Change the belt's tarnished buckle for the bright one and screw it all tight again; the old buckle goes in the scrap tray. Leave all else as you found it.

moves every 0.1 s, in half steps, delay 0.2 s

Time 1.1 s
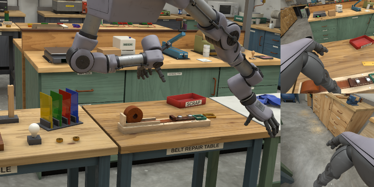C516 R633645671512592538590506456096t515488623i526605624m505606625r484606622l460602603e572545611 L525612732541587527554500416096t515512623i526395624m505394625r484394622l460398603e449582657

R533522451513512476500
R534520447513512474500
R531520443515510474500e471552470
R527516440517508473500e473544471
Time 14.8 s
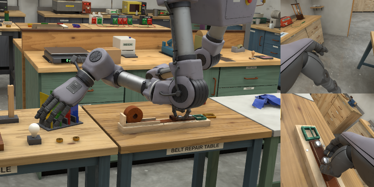C516 R558660746500600500587500451030t515524624i523570625m505569625r489540567l473537559e574580696 L438612581456587521544500590096t515512623i526395624m505394625r484394622l460398603e541582554

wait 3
R498498500t500501500i500499500m500499500
Rt500504500i500495500m500495500
Rt500504500
R500500500t500504500i500495500m500495500
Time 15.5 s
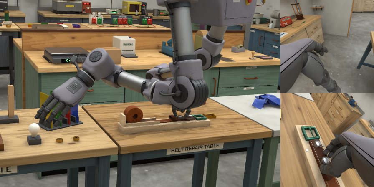C516 R558660746500600500587500451029t515525624i522569625m505569625r489540567l473537559e574580696 L438612581456587521544500590096t515512623i526395624m505394625r484394622l460398603e541582554

Rt500504500i500495500m500495500
Rt500504500i500495500m500495500
Rt500502499i500498499m500498499r500500499
R500500502500496500500t501509497i500496498m500496497r500500497l500500498
R498500502500472500500t501516495i499493497m500493496
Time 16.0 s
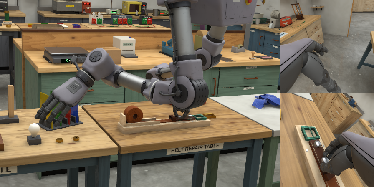C516 R558660746500600500587500451019t515529625i522563626m505562626r489540567l473537559e575580696 L438612581456587521544500590096t515512623i526395624m505394625r484394622l460398603e541582554

R498500500502444500500t502517495i499492498m500492497r500500497l500500497
R498500498502412500500i499491498m500492497r500500497
R500502498500392498500t501515495i499490497m500491497r500500497l500500498
R501502496500382498500r500500497l500500498
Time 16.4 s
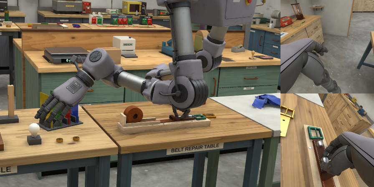C516 R557660747499600500599501485015t516532624i522563625m505562625r489540562l473538556e577583689 L438612581456587521544500590096t515512623i526395624m505394625r484394622l460398603e541582554

R501502496500380500500r500500497l500500498
R501502496500378500500
R501502496502380500500t500515495r500501497l500501498
R501502496502382500500t499510497i500493498m500495498r500501498
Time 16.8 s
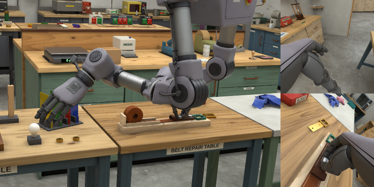C516 R557660746500600499583500556014t516532623i522562625m505561625r489540559l473538554e586586676 L438612581456587521544500590096t515512623i526395624m505394625r484394622l460398603e541582554

R501502496502382500500t499504499i500496499m500497499r500502499l500501499
R501502494500378500500t499503499r500501502l500501501
R503502494500380502500
R503502496500388502500t499506499m500496498r500499503
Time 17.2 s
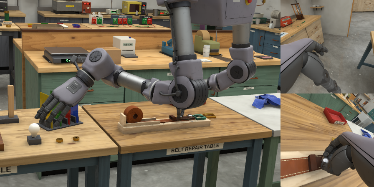C516 R557660746501600500514500599016t516531624i522563625m505562625r488542557l473539553e605585666 L438612581456587521544500590096t515512623i526395624m505394625r484394622l460398603e541582554

R504502499500398502500t499507498
R504502499500404502500t500509498i500494498m500495498
R504500499500406502500t500510498r500500499
R504500499500408500500
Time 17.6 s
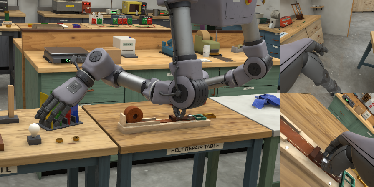C516 R557660746501600500441500581016t515531624i522563625m505562625r488541560l473539554e621581670 L438612581456587521544500590096t515512623i526395624m505394625r484394622l460398603e541582554

R504502501498406500500t500511497i499492498m500493498r500501498l500500499
R502502500498404500500t500512496m500493497
R502500500498408502500
R502500500498416502500t500514496i499490497m500492497r500500499l500501499
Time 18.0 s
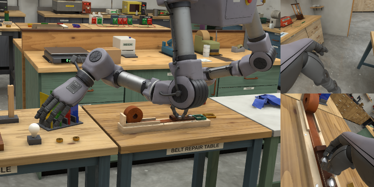C516 R558660746501600501404500528015t515532624i522563625m505562625r488542558l472539553e629575684 L438612581456587521544500590096t515512623i526395624m505394625r484394622l460398603e541582554

R502500500496436501500
R502502500496468499500t500514495m500492496r500501498l500501498
R502502500498490500500t500509498i500493498m500495498r500501499l500500499
Rt499503499i500496499m500498499r500500501l500499501
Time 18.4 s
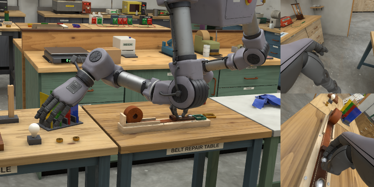C516 R558659746500600501403500476014t515532624i522562625m505561625r488542557l472540552e626572698 L438612581456587521544500590096t515512623i526395624m505394625r484394622l460398603e541582554

Rr500499503l500499502
Rt500502499i500498499m500498499r500499501l500500501
R502500500t500501500i500499500m500499500r500501499l500501499
R502498500i500500499m500499500r500501498
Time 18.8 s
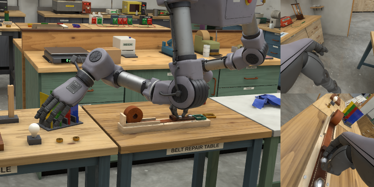C516 R558659746500600501403500475016t515531624i522563626m505562625r488542558l472539553e625572699 L438612581456587521544500590096t515512623i526395624m505394625r484394622l460398603e541582554

R502496500t501500500i500501500m500500499
R502494500500514500500t500499500m500501499
R500490498500540500500i500501500
R500490498500566500500t500495500i500504500m500505500r500500501
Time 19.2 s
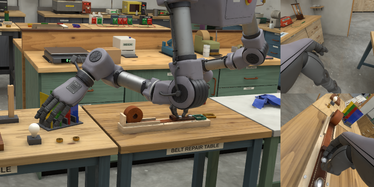C516 R558659746500600500403500475018t516531624i522564625m505563625r488543557l472540552e625572699 L438612581456587521544500590096t515512623i526395624m505394625r484394622l460398603e541582554

R498494498500584500500t500494500i501505500m500506500r500498504l500498503
R496496497500592500500r500497506l501498506
R496498497502596500500r500498506l501498506
R496498497502596500500m500501501r500499505l500499504
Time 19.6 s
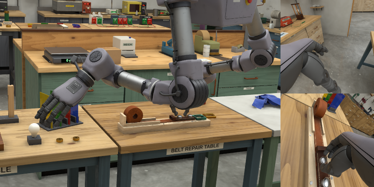C516 R558657746501600500403501523028t515526624i522568625m505568625r488541559l473539553e631572691 L438612581456587521544500590096t515512623i526395624m505394625r484394622l460398603e541582554

R496500499502598500500
R496500499502596500500r500500502l500500501
R496500499504600501500l500500501
R498502500502608498500
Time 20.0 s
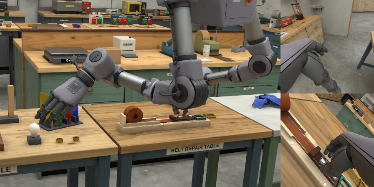C516 R558657746500600499439501580030t515525624i522569625m505570626r489540565l473538559e626578674 L438612581456587521544500590096t515512623i526395624m505394625r484394622l460398603e541582554

R496502501502616498500
R495500503502620498500
R497498504502622498500
R498498502500620498500
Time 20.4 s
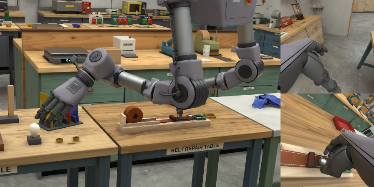C516 R558657746500600500512500599030t515524624i522569625m505570626r489540566l473538559e612584665 L438612581456587521544500590096t515512623i526395624m505394625r484394622l460398603e541582554

R498500502500620498500
R498500502500622498500
R500500502498622498500
R502502502498620500500
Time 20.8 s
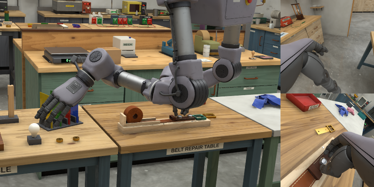C516 R557657746499600501582500557030t515524624i522569625m505570626r489540566l473538559e592586671 L438612581456587521544500590096t515512623i526395624m505394625r484394622l460398603e541582554

R500506502498618500500
R502508500498602498500
R500506500496580497500
R500504498496546499500
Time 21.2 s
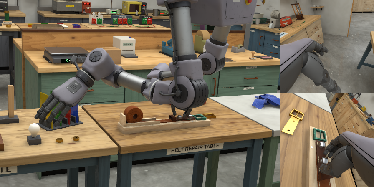C516 R557658746499600502597501477030t515524624i522569625m505570626r489540566l473538559e578583687 L438612581456587521544500590096t515512623i526395624m505394625r484394622l460398603e541582554

R500500500
hold
hold
R500502500i500498500m500497500
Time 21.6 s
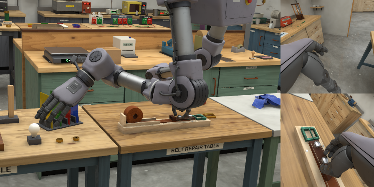C516 R558659746500600500587500451030t515524624i522569625m505570626r489540566l473538559e575580696 L438612581456587521544500590096t515512623i526395624m505394625r484394622l460398603e541582554

R500504500t500504501i499495500m500494500
R500504500i499495500m500494500
Rt500504500i499494500m500494500
Rt500506500i499494500m500494500
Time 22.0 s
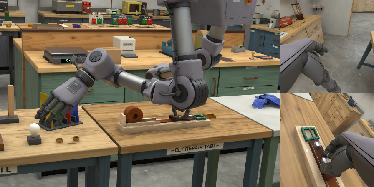C516 R558660746500600500587500451025t515526625i522566626m505565626r489540566l473538559e574580696 L438612581456587521544500590096t515512623i526395624m505394625r484394622l460398603e541582554

Ri499494500m500499500
Rt500503499i500498499m500497498
R498502500500496500500t500507497i500496498m500495497r500500498l500500499
R498502500500472500500t501511496i500494497m500492496r500500497l500500497
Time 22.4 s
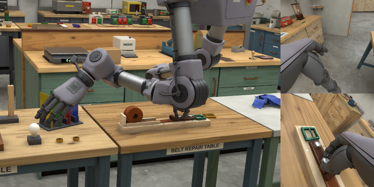C516 R558660746500600500587500451018t515529625i522562626m505563626r489540566l473538559e574580696 L438612581456587521544500590096t515512623i526395624m505394625r484394622l460398603e541582554

R498500500500444500500t501509498i500495499m500494498r500500497
R498500498500416500500t500508498r500500497l500500497
R498500498500398500500t500509497i500494498r500500497l500500498
R499502496500388500500t499511497m500494498r500500497l500500498
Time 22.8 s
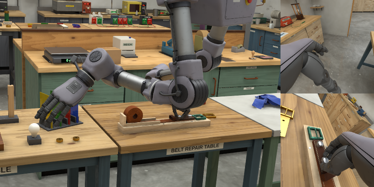C516 R557660747500600500597500476017t516530624i522562626m505562625r489540563l473538557e575581692 L438612581456587521544500590096t515512623i526395624m505394625r484394622l460398603e541582554

R499502496502386500500t499512497i499493498r500500497l500500498
R501500496502382500500r500501497l500501498
R501500496502382500500m500493497l500501498
R503502496500384500500r500501498l500501498
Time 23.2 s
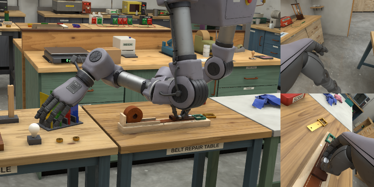C516 R557660746500600500580500561016t516531624i522562626m505562626r489540558l473538554e589586673 L438612581456587521544500590096t515512623i526395624m505394625r484394622l460398603e541582554

R503502496500382500500
R503500496500384500500
R503500496502386502500r500502499l500501499
R505502497502390502500
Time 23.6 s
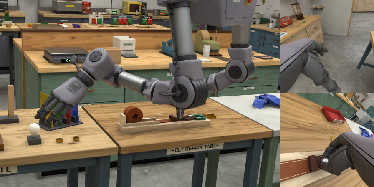C516 R557660746501600500520500598016t516531624i522562626m505562625r488541557l473539552e603586666 L438612581456587521544500590096t515512623i526395624m505394625r484394622l460398603e541582554

R505502497500394502500
R504500499500400502500
R504500499500406502500
R504502499500406500500
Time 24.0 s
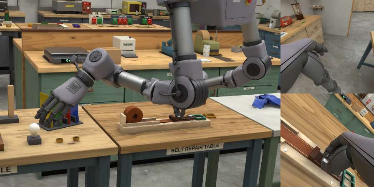C516 R557660746501600500446500584016t515531624i522562626m505562625r488543556l472540551e620581669 L438612581456587521544500590096t515512623i526395624m505394625r484394622l460398603e541582554

R504502501498406500500
R504500501498408500500
R504500501498402500500
R504500501498396500500
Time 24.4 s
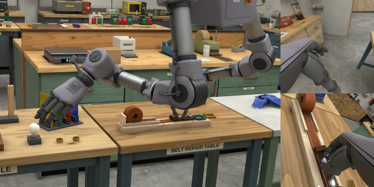C516 R558660746501600501403500526016t516531624i522562626m505561625r488543556l472540551e629574687 L438612581456587521544500590096t515512623i526395624m505394625r484394622l460398603e541582554

R504500503498390502500
R504500503498386502500
R502500502496384499500
R502500502496382497500
